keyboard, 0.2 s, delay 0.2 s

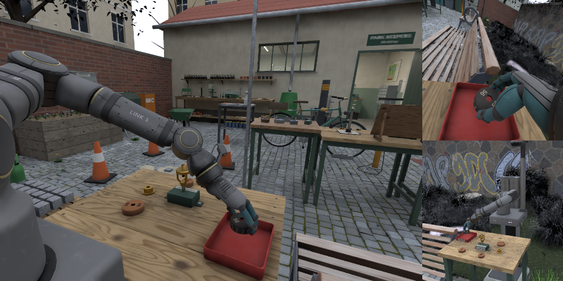R 78 291 407, 31 92 23, 58 1 -81, 49, tips 13 7 104, 18 69 105, 3 69 105. Base. Camera 361, 0 25 97, 100 -2 0

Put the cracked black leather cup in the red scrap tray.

> a1 f1 x15
